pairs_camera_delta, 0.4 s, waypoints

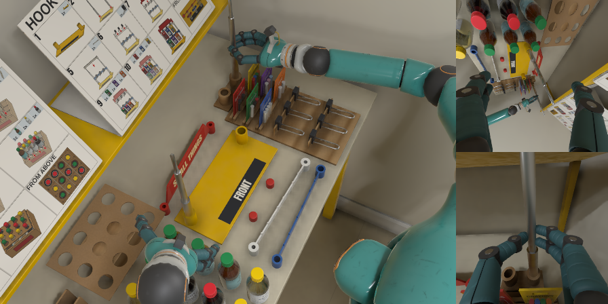R 21 -283 1390, -85 -26 47, 47 -77 43, 8, tips 0 -14 145, 12 12 147, -12 12 146. L -95 160 974, -1 -14 99, -89 -44 -7, 126, tips 0 75 145, 12 -74 147, -12 -74 147. Base. Camera 1208, -6 -53 -85

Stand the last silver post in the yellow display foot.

R: position x=+0 y=-21 z=-68 rotation rx=-0.2 ry=-2.8 rz=-3.2 grip=-8 thumb thumb_x=+0 thumb_y=+25 thumb_z=-13 index index_x=+0 index_y=-21 index_z=-9 middle middle_x=+0 middle_y=-18 middle_z=-9 | L: position x=+0 y=+0 z=+0 | base forward=+0 left=+0 turn_left=+0.0
